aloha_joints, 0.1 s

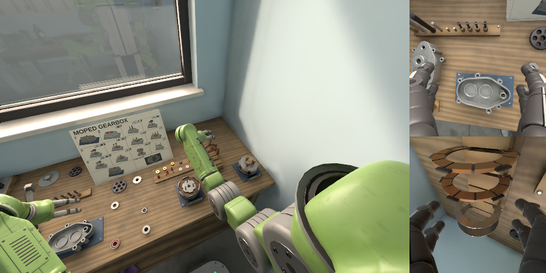R joints -5 15 31 59 119 100 57, 668 -273 95, 37 -47 -80, 1 86 -51, 114, tips 18 -66 147, 18 65 147, -18 65 147, -18 -65 147. L joints 26 -27 80 65 146 113 -152, 512 393 165, 40 14 -91, 3 -99 -15, 126, tips 18 74 147, 18 -74 147, -18 -74 147, -18 74 147. Torso joints 784. Base. Camera 107 -32 772, 63 -28 -72, -41 -91 0
[0.449, -0.479, 1.395, 1.128, 2.541, 1.964, -2.656, 1.00, 0.018, 0.074, 0.147, 0.018, -0.074, 0.147, -0.018, -0.074, 0.147, -0.018, 0.074, 0.147, -0.085, 0.261, 0.537, 1.024, 2.079, 1.738, 0.990, 0.91, 0.018, -0.066, 0.147, 0.018, 0.065, 0.147, -0.018, 0.065, 0.147, -0.018, -0.065, 0.147, 0.784, 0.000, 0.000, 0.000]

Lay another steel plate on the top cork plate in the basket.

[0.449, -0.479, 1.395, 1.127, 2.541, 1.964, -2.656, 1.00, 0.018, 0.074, 0.147, 0.018, -0.074, 0.147, -0.018, -0.074, 0.147, -0.018, 0.074, 0.147, -0.060, 0.259, 0.493, 1.018, 2.121, 1.649, 1.027, 0.91, 0.018, -0.066, 0.147, 0.018, 0.065, 0.147, -0.018, 0.065, 0.147, -0.018, -0.065, 0.146, 0.784, 0.000, 0.000, 0.000]
